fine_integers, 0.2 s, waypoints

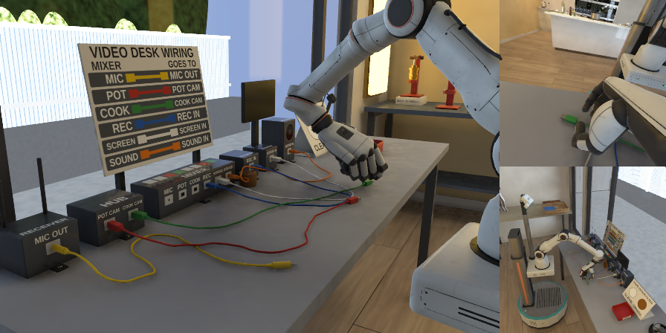R 520 -296 27, -3 -42 -91, -100 5 1, 13, tips 25 42 155, 25 91 157, 9 62 105, -14 57 93, -31 55 85. Base. Camera -49 827 372, 65 -72 -25, -74 -67 0
52030,-29621,2654,19248,-20182,4173,1340,2476,4166,15460,2455,9095,15667,872,6179,10497,-1404,5743,9338,-3061,5536,8462,0,0,0

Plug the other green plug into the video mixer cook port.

52009,-31259,1198,19408,-20032,4271,1361,2496,4121,15459,2436,9081,15654,843,6210,10485,-1418,5767,9295,-3033,5547,8469,5,7,2
